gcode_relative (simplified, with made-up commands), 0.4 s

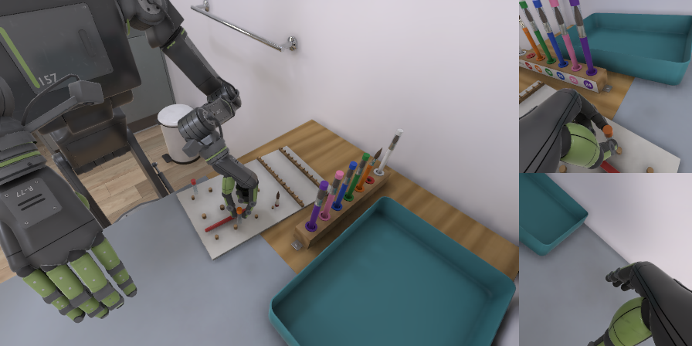R 524 -131 245, 0 0 -100, 100 0 0, 96, tips 15 -12 123, 21 106 124, 4 106 125, -13 107 122, -28 104 102. L 491 125 58, 30 -37 -88, -76 -65 1, 0, tips 15 -36 124, 16 -59 125, 7 -44 72, -10 -40 64, -21 -39 58. Base. Camera 769 -98 570, -48 49 -73, 70 71 2

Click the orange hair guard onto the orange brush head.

T2 G91 G1 X19.9 Y42.1 Z50.1 A0.0 B0.0 C0.0 S0.3
T2 M100 (index) 0.9 -0.9 0.2
T2 M100 (middle) 0.1 -0.3 -3.8
T2 M100 (ring) 0.1 0.1 -3.7
T2 M100 (little) 0.7 0.0 -2.5
